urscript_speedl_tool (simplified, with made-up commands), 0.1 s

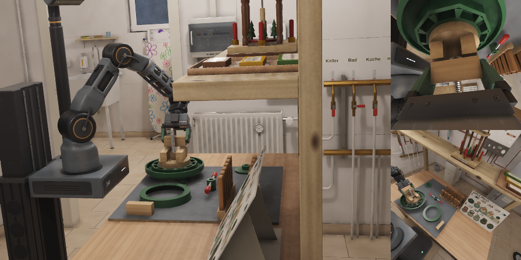R -110 497 2016, -12 80 -59, 98 1 -19, 89. Base. Camera 657, -1 22 97, 100 6 0

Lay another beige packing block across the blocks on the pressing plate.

speedl(in_tool([0.010, 0.001, 0.014, 0.00, 0.00, 0.00]), a=5)
rq_move(41)
set_base([0.000, 0.000, 0.00])
